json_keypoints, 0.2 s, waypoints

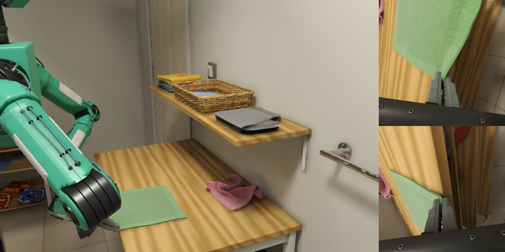R 331 -192 17, 72 16 -68, -69 -1 -73, 3. L 331 62 19, 71 -17 -68, -69 0 -72, 3. Base. Camera 228 -1192 679, 34 89 -30, 93 -37 -2
{"right": {"points": [244.9, -211.4, 98.0, 338.8, -191.6, 25.0, 323.0, -191.8, 8.2]}, "left": {"points": [244.9, 82.8, 100.0, 322.5, 61.8, 10.2, 338.7, 61.9, 27.2]}, "base": [0.0, 0.0, 0.000]}

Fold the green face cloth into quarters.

{"right": {"points": [250.1, -217.9, 127.1, 335.3, -198.5, 44.2, 320.2, -198.7, 31.1]}, "left": {"points": [250.3, 78.3, 128.9, 317.8, 57.0, 31.3, 335.7, 57.1, 46.5]}, "base": [0.1, 0.2, 0.000]}
